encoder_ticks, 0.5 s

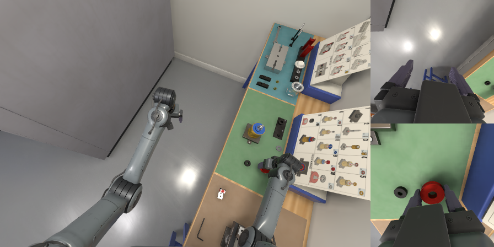R joints -6 -6 36 91 7 -82 -28, 307 -446 36, 0 0 -100, -25 -97 0, 57. L joints 19 -5 -21 86 8 -106 14, 513 83 217, 0 0 -100, 0 -100 0, 94. Torso joints 681. Base. Camera 216 1 928, 36 1 -93, 2 -100 0
1975,1982,2456,3083,2126,1113,1725,57,2269,1989,1811,3027,2139,840,2203,94,681,0,0,2048

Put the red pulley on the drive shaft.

2011,2040,2361,3158,2193,974,1838,47,2269,1989,1811,3027,2139,840,2203,94,681,0,0,2048
